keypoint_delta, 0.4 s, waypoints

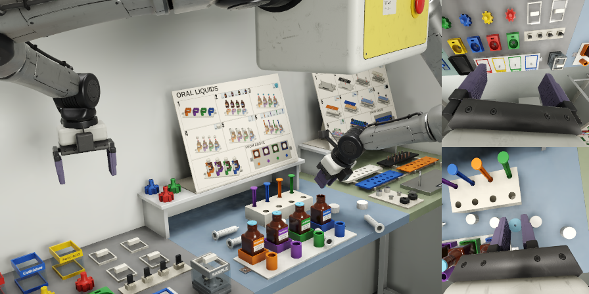R 280 520 1381, -38 79 49, 79 0 61, 22. L -299 327 985, 0 100 0, 93 0 37, 94. Base. Camera 1486, -1 28 96, 100 5 0

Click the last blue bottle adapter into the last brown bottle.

R479477417516501512481501485 L500500500
